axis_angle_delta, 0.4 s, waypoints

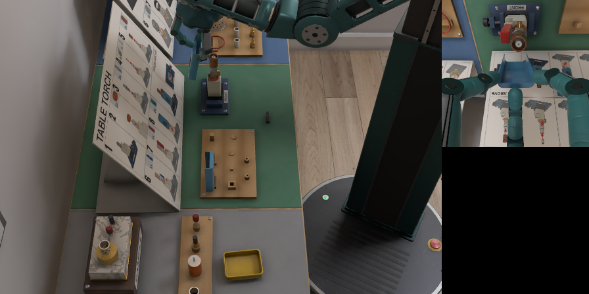R 189 -522 194, 5 -19 -98, 100 -3 6, 28, tips 0 -32 152, 29 17 152, -1 1 140. Base. Camera 1082 65 1209, -52 -30 -80, -48 88 -1

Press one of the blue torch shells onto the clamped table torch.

position: -0.7 0.2 -4.6; rotation: 0.97 0.21 0.11 10.4; gripper: 1.3; thumb: 0.0 2.6 -1.1; index: -3.4 -1.7 -1.8; middle: -0.1 0.1 0.1
base: 0.0 0.0 0.0
